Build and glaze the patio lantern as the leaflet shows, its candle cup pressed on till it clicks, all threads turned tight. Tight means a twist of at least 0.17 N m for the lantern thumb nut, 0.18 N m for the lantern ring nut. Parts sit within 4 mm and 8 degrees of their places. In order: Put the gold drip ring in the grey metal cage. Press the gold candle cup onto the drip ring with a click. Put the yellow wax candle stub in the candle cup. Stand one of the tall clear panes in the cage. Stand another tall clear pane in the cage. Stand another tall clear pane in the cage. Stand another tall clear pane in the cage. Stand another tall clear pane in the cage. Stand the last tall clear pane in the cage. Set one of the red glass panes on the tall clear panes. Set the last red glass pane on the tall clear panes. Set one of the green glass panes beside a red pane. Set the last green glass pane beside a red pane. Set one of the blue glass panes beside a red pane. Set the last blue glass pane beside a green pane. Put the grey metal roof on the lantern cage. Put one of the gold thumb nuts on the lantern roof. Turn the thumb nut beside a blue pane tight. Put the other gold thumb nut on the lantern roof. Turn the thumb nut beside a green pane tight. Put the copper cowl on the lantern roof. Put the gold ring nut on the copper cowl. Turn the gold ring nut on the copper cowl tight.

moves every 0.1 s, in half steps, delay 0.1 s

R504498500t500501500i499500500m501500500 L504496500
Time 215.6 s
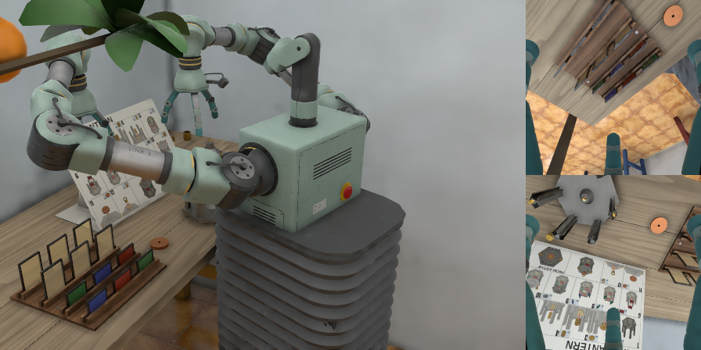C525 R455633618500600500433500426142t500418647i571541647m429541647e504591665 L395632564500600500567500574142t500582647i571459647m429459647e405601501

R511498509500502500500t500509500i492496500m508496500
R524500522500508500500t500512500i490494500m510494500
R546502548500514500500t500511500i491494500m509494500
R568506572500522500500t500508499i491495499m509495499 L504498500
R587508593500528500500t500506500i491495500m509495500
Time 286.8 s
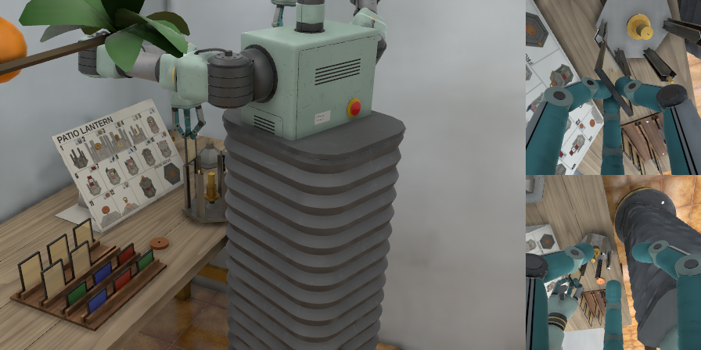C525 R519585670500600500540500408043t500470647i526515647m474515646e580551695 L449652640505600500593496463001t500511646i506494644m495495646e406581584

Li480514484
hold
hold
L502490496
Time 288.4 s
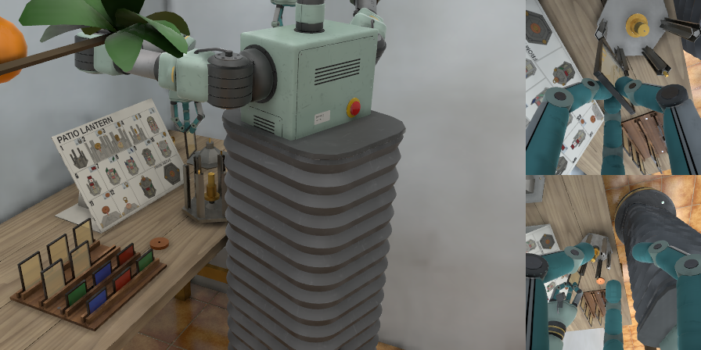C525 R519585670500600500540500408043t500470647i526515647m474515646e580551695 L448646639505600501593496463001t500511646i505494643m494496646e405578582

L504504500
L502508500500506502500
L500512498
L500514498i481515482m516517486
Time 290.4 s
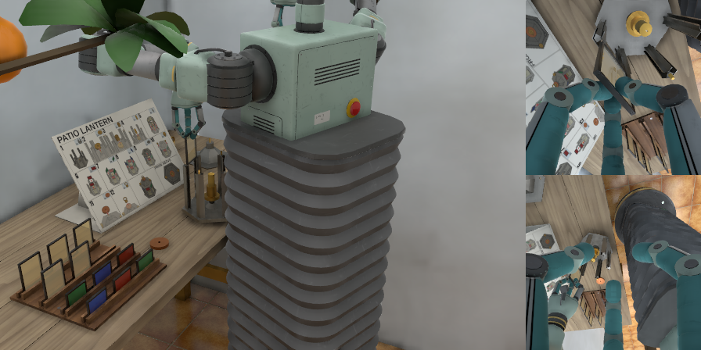C525 R519585670500600500540500408043t500470647i526515647m474515646e580551695 L449651640503600499591497459001t500511646i504495643m494496646e406580584

L500480496
L498468496
L498464496
L500472496
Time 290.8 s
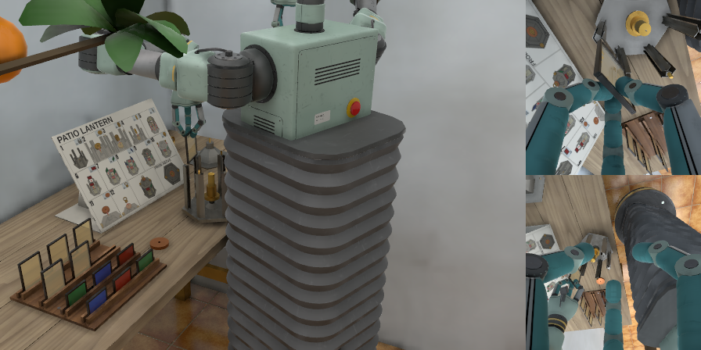C525 R519585670500600500540500408043t500470647i526515647m474515646e580551695 L449650640503600499591497459001t500511646i504495643m494496646e406578584

L500482496
hold
hold
Li482516482m516516487
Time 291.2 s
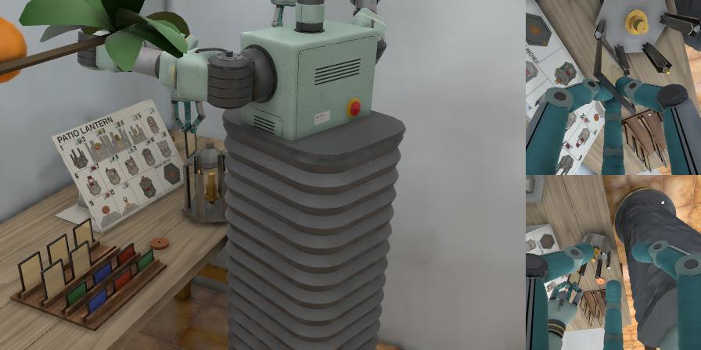C525 R519585670500600500540500408043t500470647i526515647m474515646e580551695 L449646639503600499591497459001t500511646i504495643m494496646e406576584

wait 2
L502498498502502500500
L502500498504504498500
L502504498
L500510496
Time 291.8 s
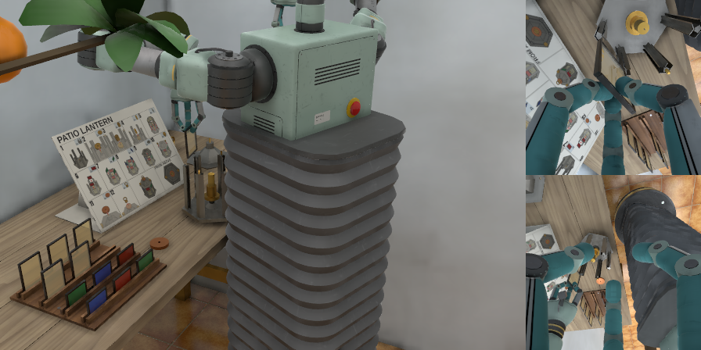C525 R519585670500600500540500408043t500470647i526515647m474515646e580551695 L449646640504600500591497458001t500511646i504495643m494496646e406576584

L500512496
L500514496
L500514496
L500512496
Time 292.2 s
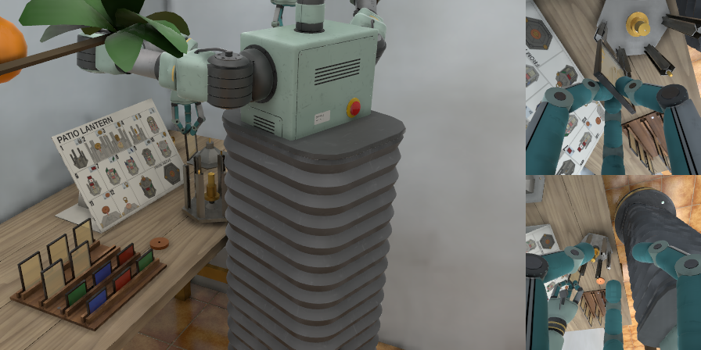C525 R519585670500600500540500408043t500470647i526515647m474515646e580551695 L449649640504600501590497458001t500511646i504495643m494496646e405578583

L499510492t499478486i482517482m516515488
L498506494500500502500
L500506496498500502500
L502508502494500503500
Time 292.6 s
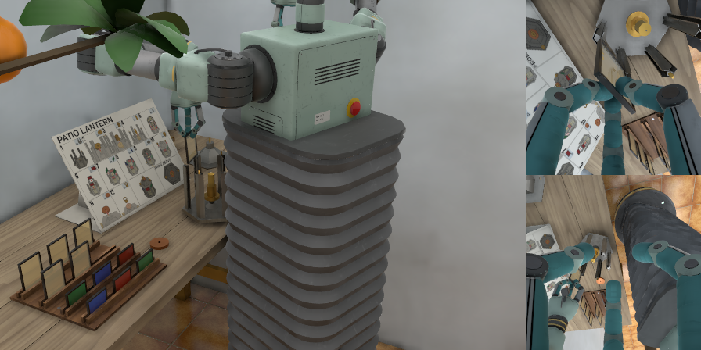C525 R519585670500600500540500408043t500470647i526515647m474515646e580551695 L449651639504600501590497457001t500511646i504495643m494496647e405579583

L504510504492500503500
L505512506490500503500
L500496496502500500500
hold
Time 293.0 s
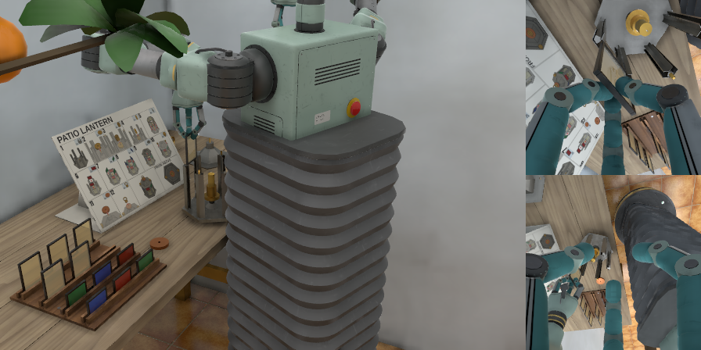C525 R519585670500600500540500408043t500470647i526515647m474515646e580551695 L449652640502600496590497458001t500511646i504495643m494496647e407579586

Lt499477485i483513486m518514486
hold
hold
hold
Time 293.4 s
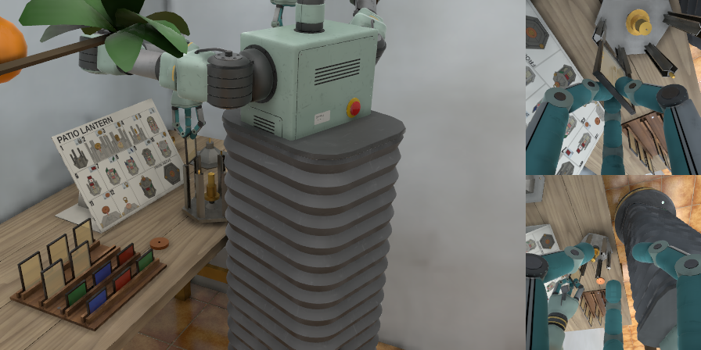C525 R519585669500600500540500408043t500470647i526515647m474515646e579551695 L449651639503600499591497458001t500511646i504494643m494495647e406579585

L502488498
L500478498
L500470496500500500500
L500468496
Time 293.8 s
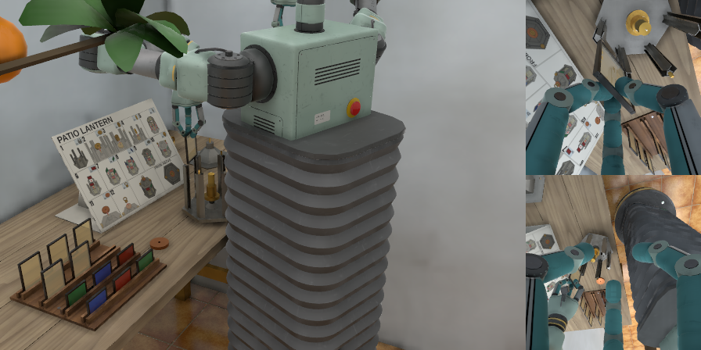C525 R519585670500600500540500408043t500470647i526515647m474515646e580551695 L449650640503600499591497458001t500511646i504494643m494495647e406578585

L500474494
L500484496
hold
hold
